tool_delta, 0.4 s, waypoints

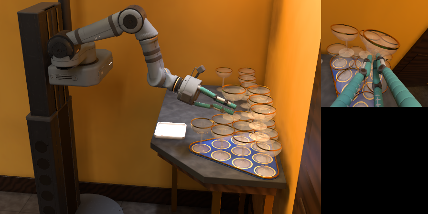R 263 612 1377, 90 28 -34, 5 -83 -56, 15. Base. Camera 801, 0 40 91, 100 -1 0

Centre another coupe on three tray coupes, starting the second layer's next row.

R476518517499497501495 B500500500
